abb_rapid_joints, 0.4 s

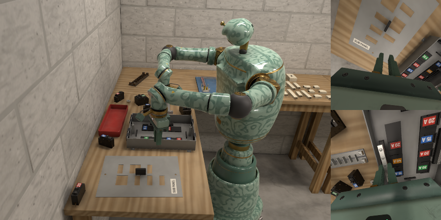R joints 101 20 -95 98 -122 104 55, 466 -50 959, 0 -1 -100, 17 98 -1, 11. L joints 112 46 -103 82 133 -106 77, 561 308 1013, 0 1 -100, 15 -99 -1, 15. Torso joints 302. Base. Camera 759 1235 1661, -21 -86 -47, -98 21 4
T_ROB_R: MoveAbsJ [100.6,20.2,-94.7,98.0,-121.6,104.4,54.9], vmax, fine, tool0;
T_ROB_R: g_MoveTo 10.9;
T_ROB_L: MoveAbsJ [111.7,45.9,-103.0,81.8,132.7,-106.5,77.0], vmax, fine, tool0;
T_ROB_L: g_MoveTo 14.8;
Set_torso [301.5];
Set_base [0.0,0.0,0.0];

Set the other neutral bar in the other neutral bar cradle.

T_ROB_R: MoveAbsJ [95.5,19.5,-96.5,97.5,-125.1,100.5,59.6], vmax, fine, tool0;
T_ROB_R: g_MoveTo 0.0;
